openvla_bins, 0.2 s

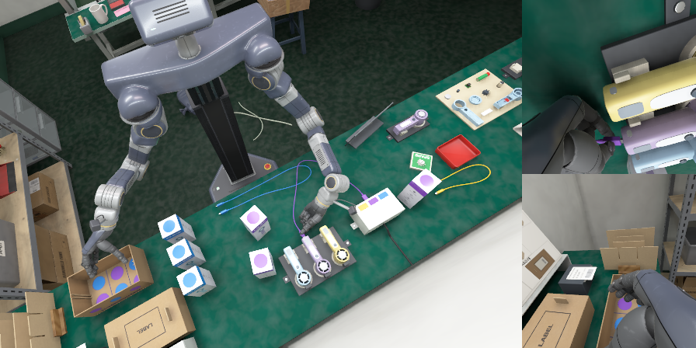R -492 298 887, 34 88 32, -92 38 -6, 93, tips 15 -7 124, 21 101 125, 3 100 125, -13 101 122, -27 98 106. L 161 227 1062, -65 75 -12, -13 -27 -96, 0, tips 12 -47 121, 16 -62 125, 7 -45 63, -10 -43 56, -22 -42 51. Base. Camera 1111, -12 -43 -90

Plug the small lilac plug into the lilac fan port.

128 128 128 128 128 128 247 128 128 128 128 128 128 128 128 128 128 128 128 128 128 128 128 128 128 130 128 129 0 128 128 128 128 128 128 128 128 128 128 128 128 128 128 128 128 128 128
